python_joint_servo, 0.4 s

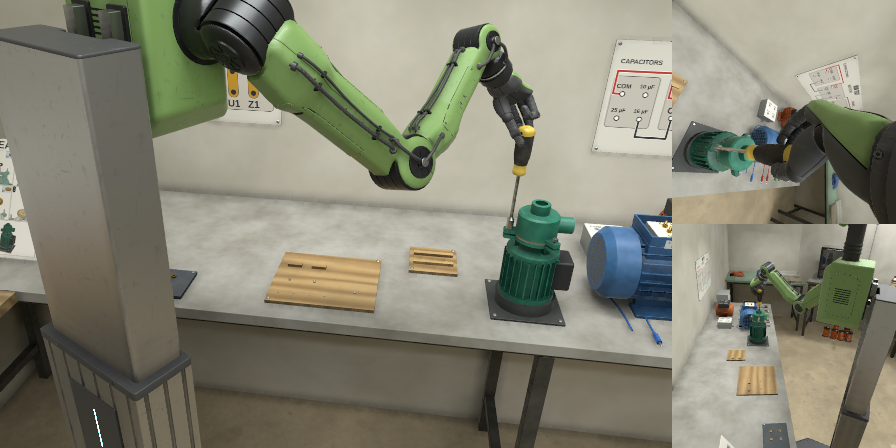R joints 38 23 93 -93 -23, 610 -391 384, -6 -52 -85, 99 5 -10, 29, tips 14 22 124, 24 68 126, 6 64 126, -10 41 66. Torso joints 924. Base. Camera -530 -760 767, 72 52 -46, 60 -80 2
arm.servo_j([0.655, 0.398, 1.616, -1.630, -0.398])
arm.gripper.move(0.029)
arm.move_thumb(0.014, 0.022, 0.124)
arm.move_index(0.024, 0.068, 0.126)
arm.move_middle(0.006, 0.064, 0.126)
arm.move_ring(-0.010, 0.041, 0.066)
torso.move(0.924)
base.move(0.000, 0.000, 0.000)

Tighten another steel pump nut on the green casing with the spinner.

arm.servo_j([0.782, 0.419, 1.434, -1.781, 0.236])
arm.gripper.move(0.009)
arm.move_thumb(0.016, 0.045, 0.118)
arm.move_index(0.023, 0.056, 0.123)
arm.move_middle(0.005, 0.057, 0.122)
arm.move_ring(-0.010, 0.041, 0.063)
